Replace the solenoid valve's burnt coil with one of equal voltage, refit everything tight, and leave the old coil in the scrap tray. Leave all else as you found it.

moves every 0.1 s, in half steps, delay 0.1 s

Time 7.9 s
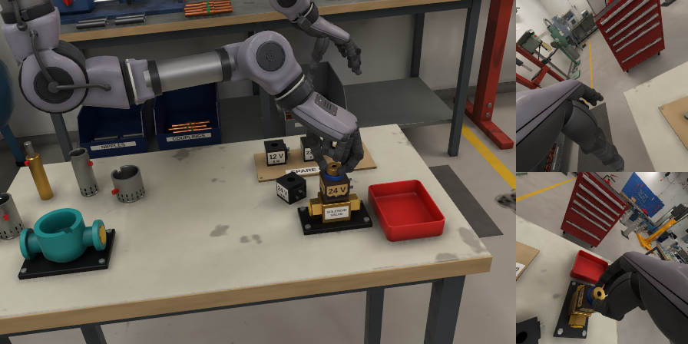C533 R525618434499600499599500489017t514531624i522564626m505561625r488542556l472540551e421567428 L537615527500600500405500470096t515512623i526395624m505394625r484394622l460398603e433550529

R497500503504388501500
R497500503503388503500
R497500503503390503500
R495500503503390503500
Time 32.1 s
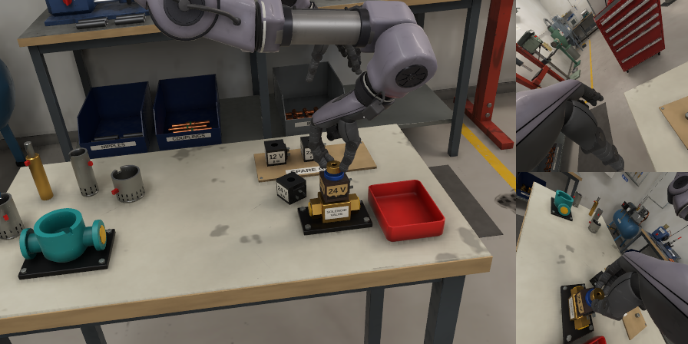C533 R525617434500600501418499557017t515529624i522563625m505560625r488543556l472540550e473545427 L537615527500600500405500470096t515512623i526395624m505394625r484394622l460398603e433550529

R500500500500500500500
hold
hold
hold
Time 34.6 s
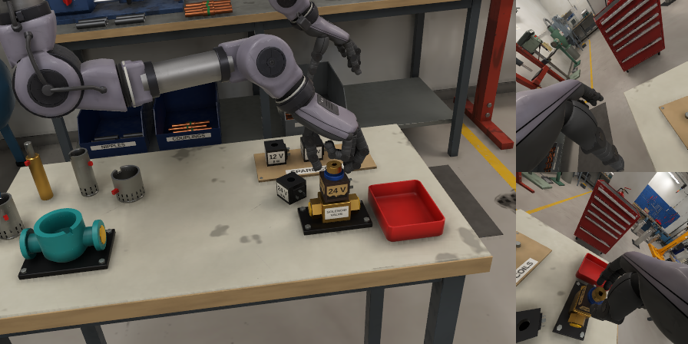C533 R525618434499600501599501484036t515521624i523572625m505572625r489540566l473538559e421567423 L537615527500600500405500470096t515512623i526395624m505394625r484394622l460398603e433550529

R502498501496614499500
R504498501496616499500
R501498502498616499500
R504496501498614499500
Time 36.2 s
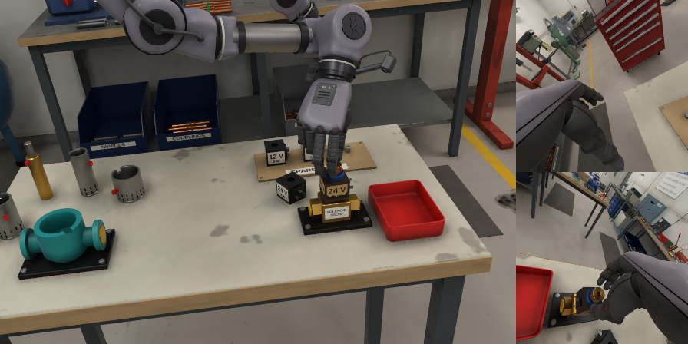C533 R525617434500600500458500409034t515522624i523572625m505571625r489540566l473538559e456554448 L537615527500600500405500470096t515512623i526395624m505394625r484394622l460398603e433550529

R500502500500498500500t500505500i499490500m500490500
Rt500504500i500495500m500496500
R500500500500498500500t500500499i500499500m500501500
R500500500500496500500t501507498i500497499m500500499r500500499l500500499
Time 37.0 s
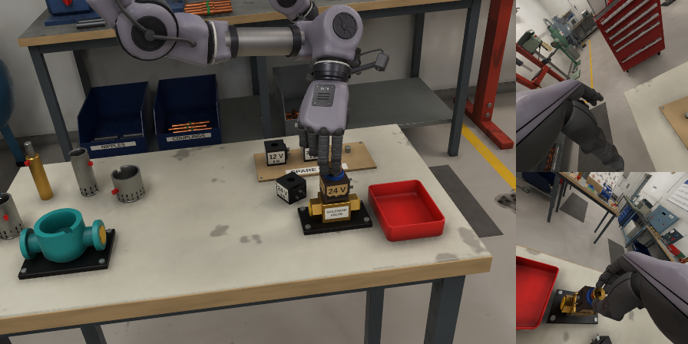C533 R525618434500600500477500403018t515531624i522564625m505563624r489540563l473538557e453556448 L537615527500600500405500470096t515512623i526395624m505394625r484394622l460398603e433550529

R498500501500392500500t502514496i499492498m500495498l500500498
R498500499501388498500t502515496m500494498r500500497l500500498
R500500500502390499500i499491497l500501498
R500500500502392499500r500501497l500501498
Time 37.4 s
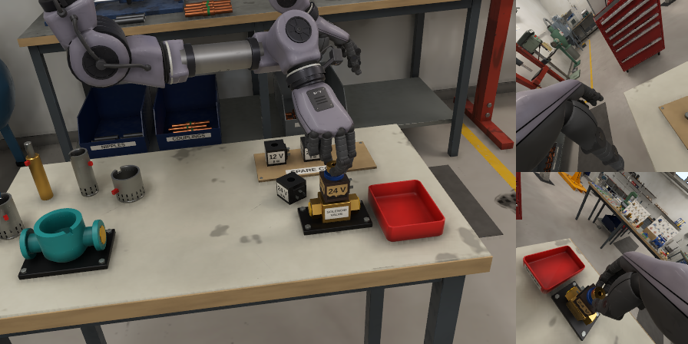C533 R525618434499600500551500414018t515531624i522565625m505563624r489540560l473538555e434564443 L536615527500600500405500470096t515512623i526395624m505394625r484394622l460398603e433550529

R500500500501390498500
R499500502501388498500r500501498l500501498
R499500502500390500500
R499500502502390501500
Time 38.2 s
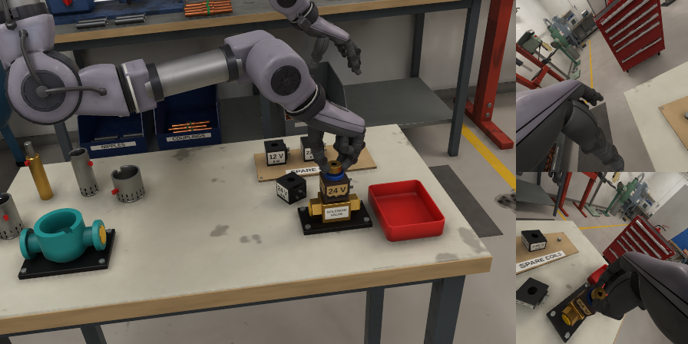C533 R525618434500600499585501552018t515531624i522565625m505563624r488543556l472540551e424565411 L537615527500600500405500470096t515512623i526395624m505394625r484394622l460398603e433550529

R497500503502390501500
R497500503502390501500
R497500503503392503500
R499500502501388502500
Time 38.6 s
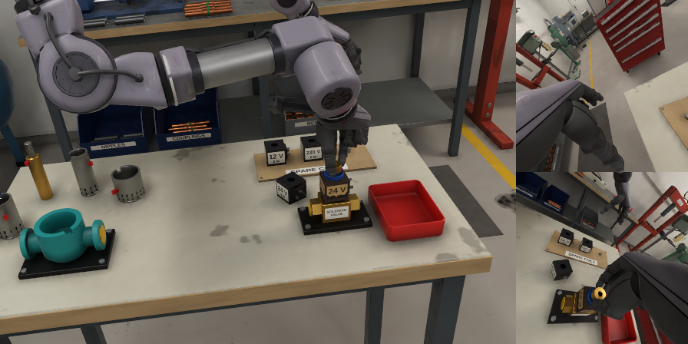C533 R525618434501600499523501597018t515531624i522564625m505563624r488543556l472540551e440559403 L537615527500600500405500470096t515512623i526395624m505394625r484394622l460398603e433550529

R499500502501388502500
R498500501500390500500
R498500501500392500500
R497500503499396502500
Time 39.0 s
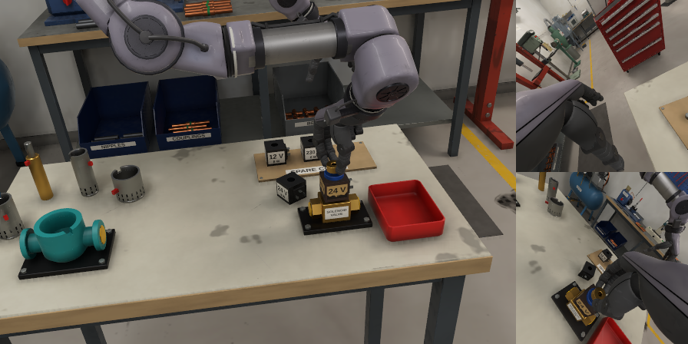C533 R525617434501600500447500585018t515531624i522564625m505563624r488543556l472540551e461552415 L537615527500600500405500470096t515512623i526395624m505394625r484394622l460398603e433550529

R497500503497432503500
R497500503498472501500
R496500501
Rt501516495m500496498
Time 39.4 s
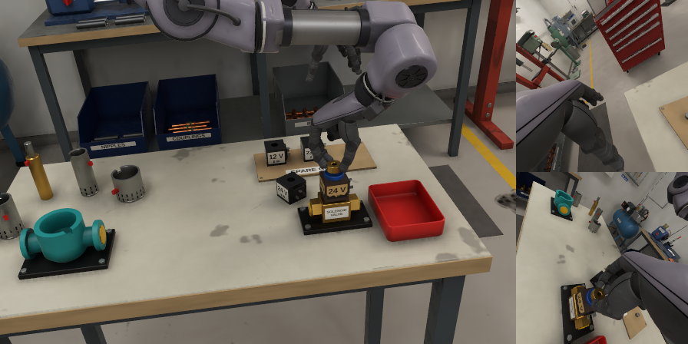C533 R525617434500600501418499557018t515530624i522563625m505562624r488543556l472540551e473545427 L537615527500600500405500470096t515512623i526395624m505394625r484394622l460398603e433550529

hold
R500500500500500500500
hold
hold
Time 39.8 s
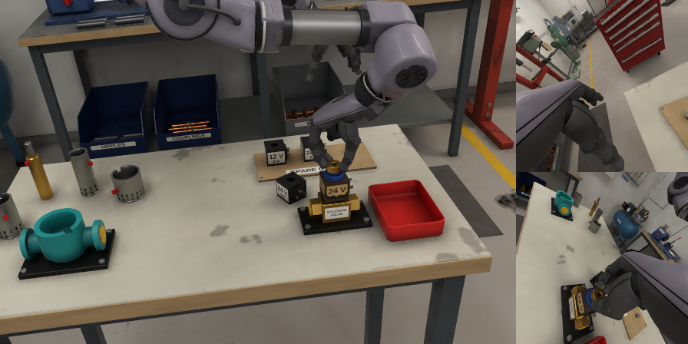C533 R525617434500600501418499557018t515530624i522563625m505562624r488543556l472540551e473544427 L537615527500600500405500470096t515512623i526395624m505394625r484394622l460398603e433550529

R498500501
R500500500500500500500
hold
hold
hold
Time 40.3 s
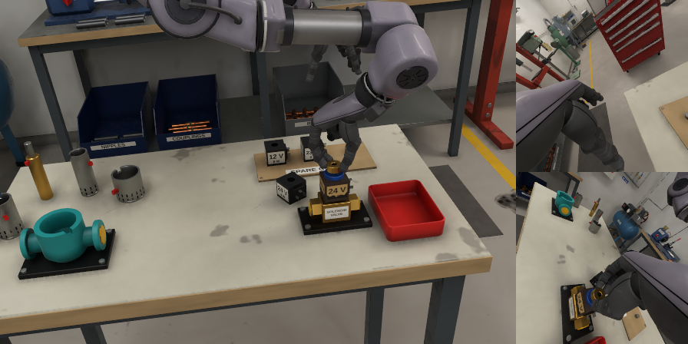C533 R525617434500600502418499557018t515530624i522563625m505562624r488543556l472540551e473544427 L537615527500600500405500470096t515512623i526395624m505394625r484394622l460398603e433550529

Ri500494498
R498500501498502499500t501508498i500497499m500498499
R498502501496504499500t500499500i500499500m500501500
Ri500501500
R498502499498504499500m500501500
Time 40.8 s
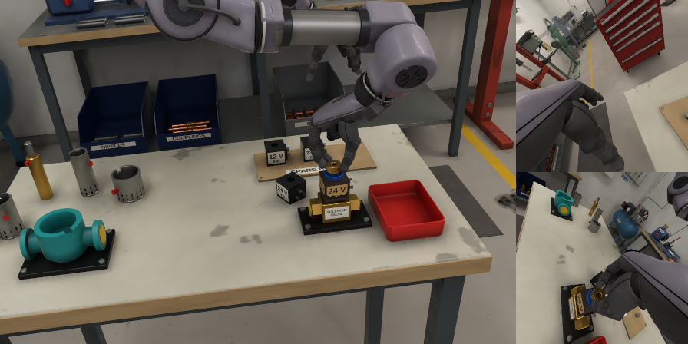C533 R525617434500600501418499558021t515528625i522564625m505563624r488543556l472540551e473545427 L537615527500600500405500470096t515512623i526395624m505394625r484394622l460398603e433550529

Rt500500499i500502500m500501500
R500502500498510499500t500499500i500502500m500502500
R500502500498548499500t500495500i501505500m500505500r500499501l500500501
R500500500500588500500t501493500i501506500m500507501r500498505l500499504
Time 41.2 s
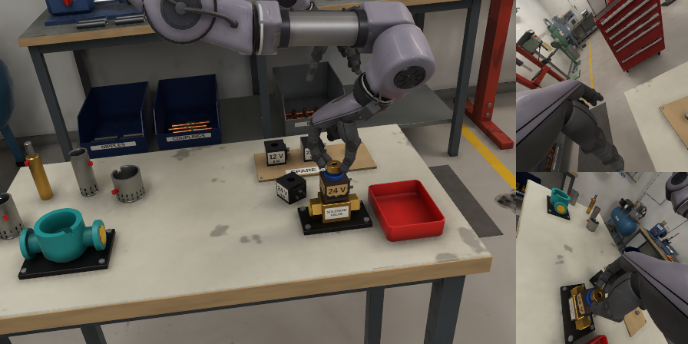C533 R525617434500600500423500564024t515526624i522566625m505564624r488543556l472540551e472545426 L537615527500600500405500470096t515512623i526395624m505394625r484394622l460398603e433550529

R497500497500608500500t500495500m500506501r500497506
R498500499502614501500t500498500m500504501r500498507l500499504
R498500501502616499500r500499505l500499504
R500500500502616499500t500501500r500500504l500499504
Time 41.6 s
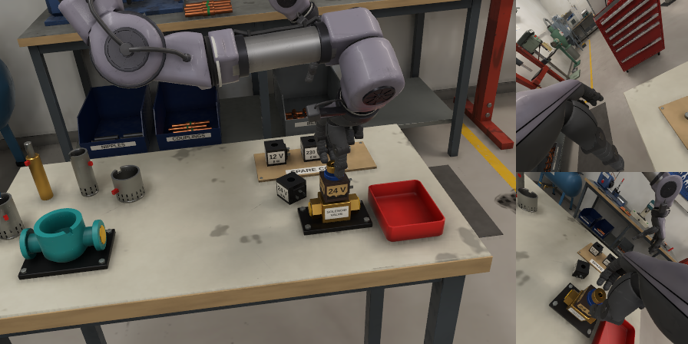C533 R525617434499600499489501599036t515521624i523571625m505571625r489540563l473539556e456554411 L537615527500600500405500470096t515512623i526395624m505394625r484394622l460398603e433550529

R498500499501614498500l500499503
R499500502501616498500
R499500504501614496500
R501500502501616496500
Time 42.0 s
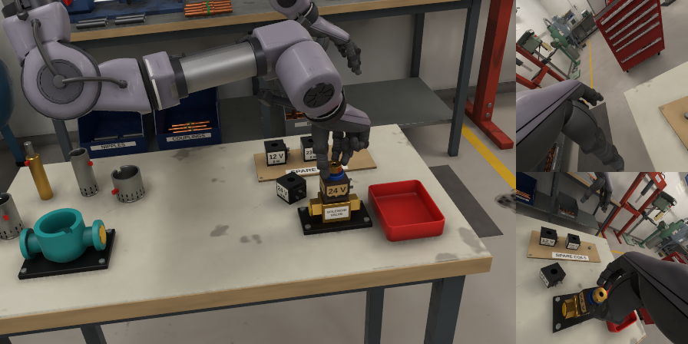C533 R525618434498600499565501576035t515521624i523572625m505572625r489540566l473538559e434561403 L537615527500600500405500470096t515512623i526395624m505394625r484394622l460398603e433550529

R502498501499616498500
R502498501499614498500
R501498502499616498500
R499500502499614498500
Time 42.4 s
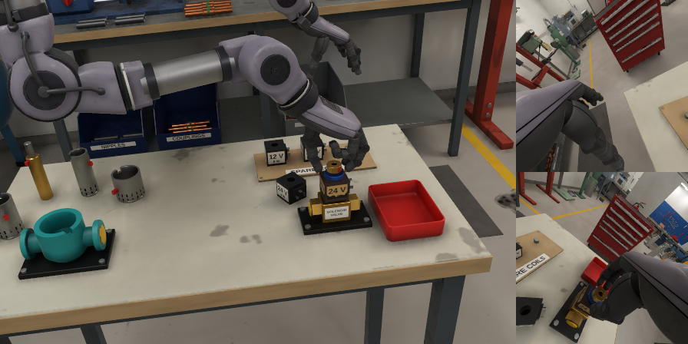C533 R525618434499600501600501504035t515522624i523572625m505572625r489540566l473538559e421566418 L537615527500600500405500470096t515512623i526395624m505394625r484394622l460398603e433550529

R501498502496614499500
R504498501496614499500
R504498501496614499500
R502498501498616499500
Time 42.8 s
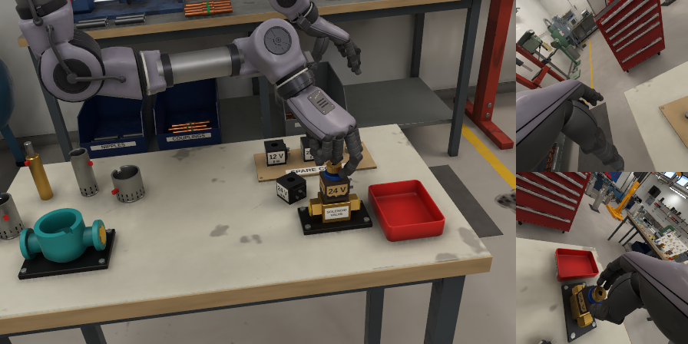C533 R525618434500600501572501430035t515522624i523572625m505572625r489540566l473538559e425567436 L536615527500600500405500470096t515512623i526395624m505394625r484394622l460398603e433550529

R502498501498616499500
R502498501498614501500
R502496501498616501500
R502496499498608501500
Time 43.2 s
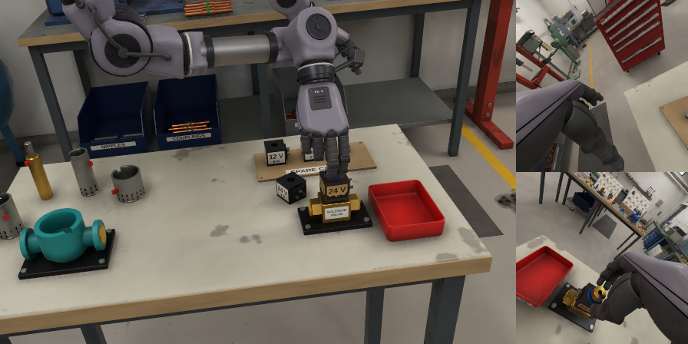C533 R525618434500600501497501400035t515522624i523572625m505572625r489540566l473538559e442561446 L536615527500600500405500470096t515512623i526395624m505394625r484394622l460398603e433550529

R501496498498568501500
hold
hold
hold
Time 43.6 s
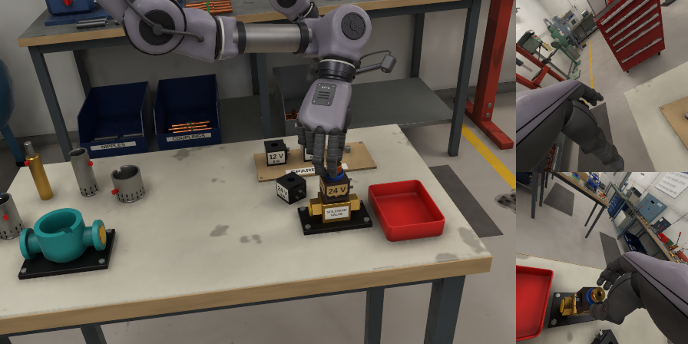C533 R525617434500600500458500409035t515522624i523572625m505572625r489540566l473538559e456554448 L536615527500600500405500470096t515512623i526395624m505394625r484394622l460398603e433550529

hold
hold
Rt500504500i500498501m500496500
Rt500507500i499495501m500493500
Rt500510500i499491500m500495500
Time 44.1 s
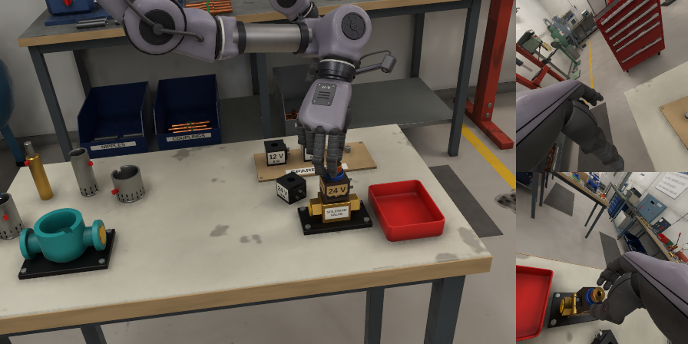C533 R525617434500600500458500409034t515522624i523571625m505571625r489540566l473538559e456554448 L537615527500600500405500470096t515512623i526395624m505394625r484394622l460398603e433550529

R500500500500498500500t500504500i499494500m500495500
Ri499495500m500495500
R500500500500494500500t501505498i500497499m500497499
R500500500500480500500t501512497i500494498m500496498r500500497l500500498
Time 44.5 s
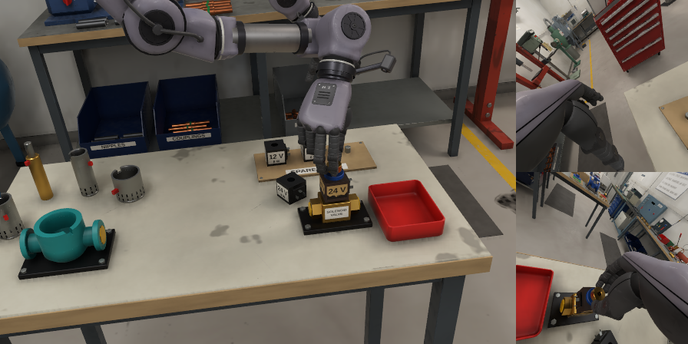C533 R525617434500600500459500409022t515528625i522565626m505564626r489540566l473538559e456555448 L537615527500600500405500470096t515512623i526395624m505394625r484394622l460398603e433550529

R500500500500462500500t502518495i499492497m500495497
R500500500500432500500t501513496i499493498m500496498r500500497l500500497
R500500500500406500500t501511497r500500497
R500498500500394500500l500500498
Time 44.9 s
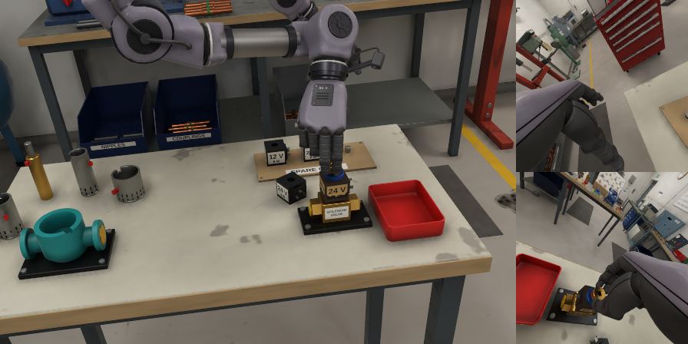C533 R525617434500600500486500401018t515530624i522564625m505563625r489540563l473538557e449558447 L537615527500600500405500470096t515512623i526395624m505394625r484394622l460398603e433550529

R500498500500390500500t501512497i499491498m500495499r500500497l500500498
R500500500501390498500t501514496i499490497m500494498r500501497l500500498
R500500500501390498500t501516496l500501498
R500500500500390500500t501516495i499490497m500494497r500501498l500501498
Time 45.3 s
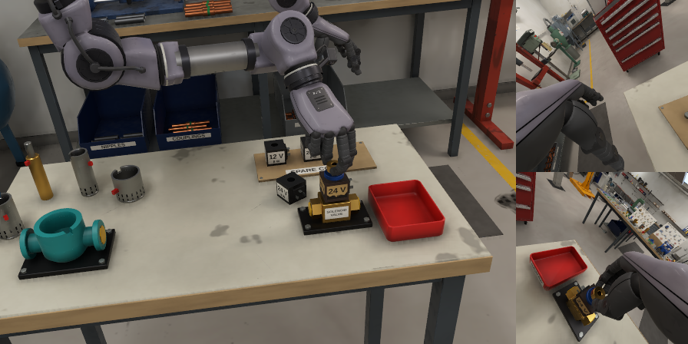C533 R525617434499600500559500419018t515531624i522564626m505562625r489540559l473538554e430565441 L536615527500600500405500470096t515512623i526395624m505394625r484394622l460398603e433550529

R501498502502392501500r500501498l500501498
R501498502502390501500l500501498
R499500502502388499500
R499500502502392499500
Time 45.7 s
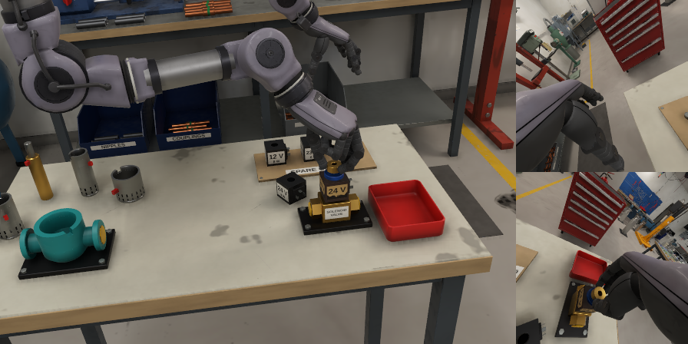C533 R525617434499600500599501486018t514531624i522564626m505563625r488542557l472539552e421567426 L536615527500600500405500470096t515512623i526395624m505394625r484394622l460398603e433550529

R499498502502392501500
R499498504502390501500
R499500504502390501500
R499500504502388501500
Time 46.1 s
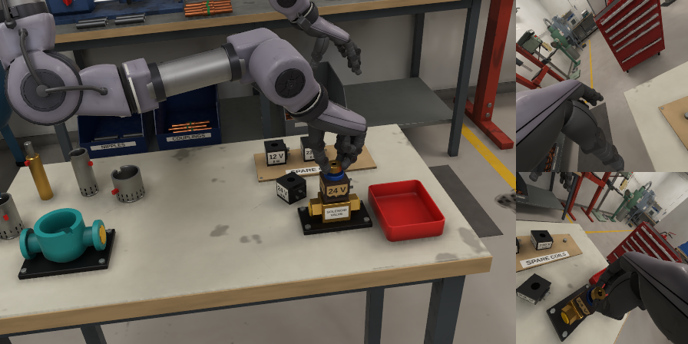C533 R525617434500600499580501560018t514531624i522564626m505563625r488542556l472540551e427563407 L537615527500600500405500470096t515512623i526395624m505394625r484394622l460398603e433550529

R499500504501392502500
R497498503501390502500
R497498503502390501500t504516495m500494498r500501499
R498500501502390501500
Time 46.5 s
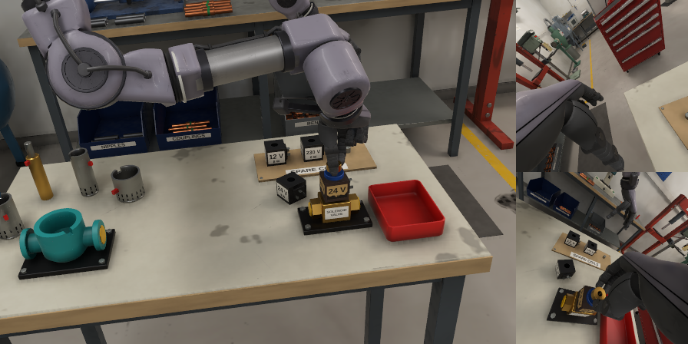C533 R525617434500600499513501599018t513531624i522564625m505562624r488542556l472540551e446557404 L537615527500600500405500470096t515512623i526395624m505394625r484394622l460398603e433550529

R498502501499390502500
R498502501499392502500
R498500501499398502500
R496496501498432501500
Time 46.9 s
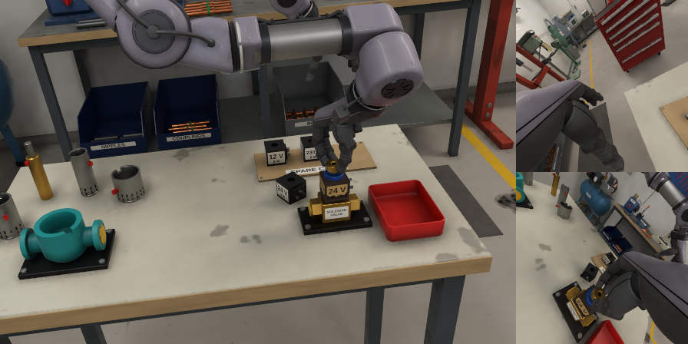C533 R526617434501600501439500579018t515530624i522564625m505562624r488543556l472540551e466549419 L537615527500600500405500470096t515512623i526395624m505394625r484394622l460398603e433550529

R496494501
R496498499496494501500t502514496i499491497m500497499l500501499
Rt501511497i499492498m500498500
hold
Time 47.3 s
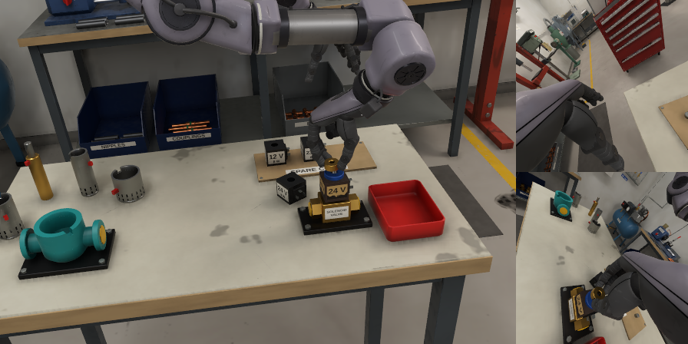C533 R525616434500600500418500558018t516530624i522564625m505562624r488543556l472540551e472546427 L536615527500600500405500470096t515512623i526395624m505394625r484394622l460398603e433550529

hold
R490486499500504500500
R473476501500510500500
R440482500500518500500m500496498
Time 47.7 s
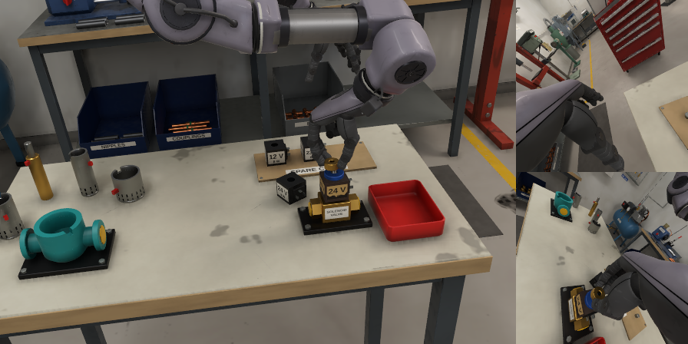C533 R524615434500600500419500558018t515531624i522565626m505562625r488543556l472541550e470547426 L537615527500600500405500470096t515512623i526395624m505394625r484394622l460398603e433550529

R410496504500526500500t501514496i499490497m500495498
R389506502502532501500t501516495i499489496
R387512503502534501500m500495498
R401536503501530502500
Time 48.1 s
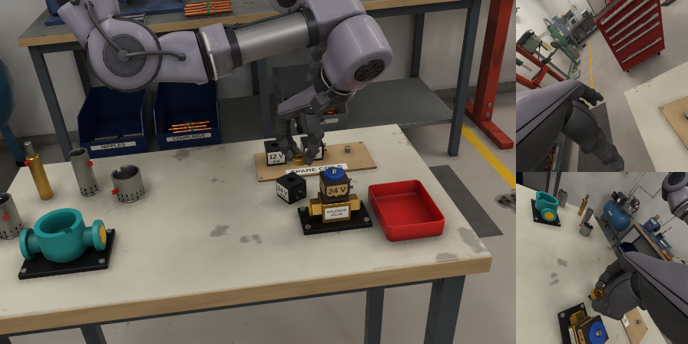C533 R508613435501600500429501571018t515531624i522564626m505562625r488543556l472541550e449558414 L537615527500600500405500470096t515512623i526395624m505394625r484394622l460398603e433550529

R424564505501524502500i499490497
R455590506502518501500
R479604502500512500500
R494598498500506500500
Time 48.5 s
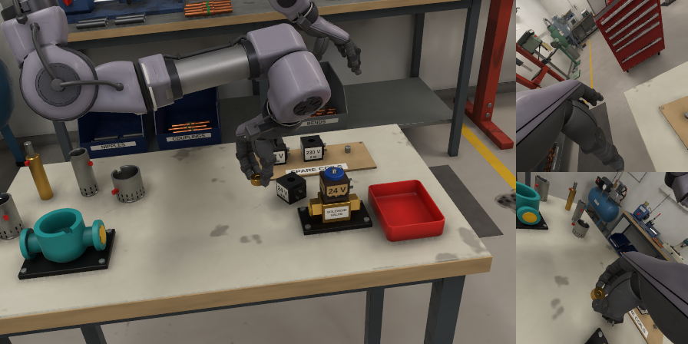C533 R492625436500600500443500582018t515531624i522564625m505562625r488543556l472541550e431563407 L536615527500600500405500470096t515512623i526395624m505394625r484394622l460398603e433550529

R500580500500504500500
R500552500
R500534500
R500514500501500498500
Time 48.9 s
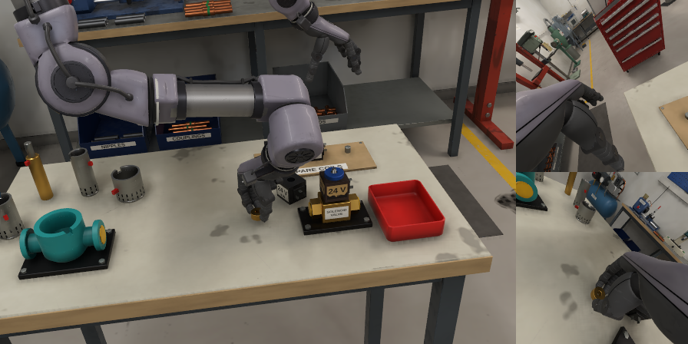C533 R491642436499600500446499584018t515531624i522564625m505562625r488543556l472541550e434563413 L537615527500600500405500470096t515512623i526395624m505394625r484394622l460398603e433550529

Rt502510497i499492498m500497499
R500500500
hold
Rt501509498i500493498m500498499
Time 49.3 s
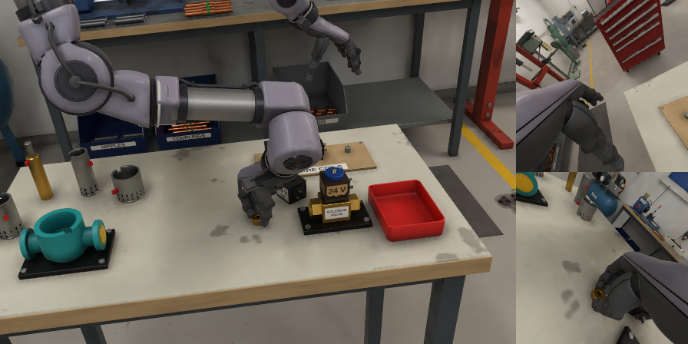C533 R491644436500600501446499584018t515530624i522564626m505562625r488543556l472541550e435563414 L536615527500600500405500470096t515512623i526395624m505394625r484394622l460398603e433550529

Rt500503499i500498499m500499499
Rt499500500i500501500m500501500
Rt500499500
Ri500501500m500501500
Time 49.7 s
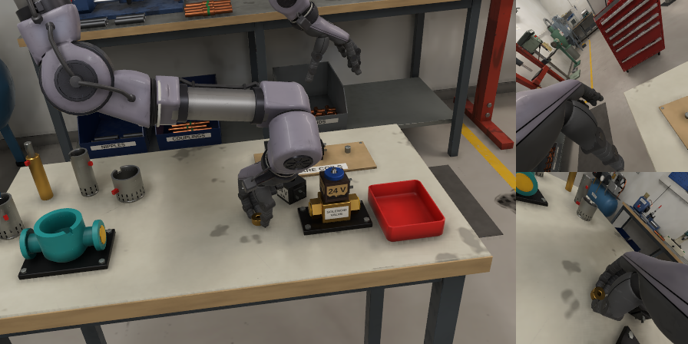C533 R491644436500600500446499584020t515529624i522565625m505563625r488543556l472541550e435563414 L537615527500600500405500470096t515512623i526395624m505394625r484394622l460398603e433550529

Rt500499500i500501500m500501500
R500498500t500498500i500503500m500503500
R500482500t500494500i501505500m500507500r500499502l500499502
R500460500t500491500i501508500m500510500r500498506l501498505
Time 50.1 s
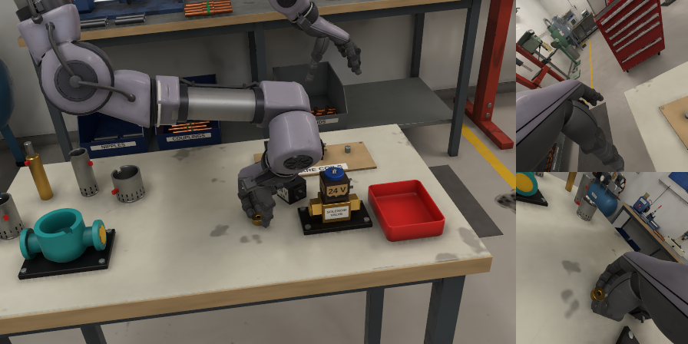C533 R491644436500600500446499584023t515528624i522567626m505565625r488543556l472541550e435563414 L537615527500600500405500470096t515512623i526395624m505394625r484394622l460398603e433550529

R501432498500504500500t500490500i501509500m500511500r500498508l501498506
R501414498500506500500m500507500r500498506l501498506
R507406498500506500500i500503500r500499504l500499504
R519404499499508502500r500500503
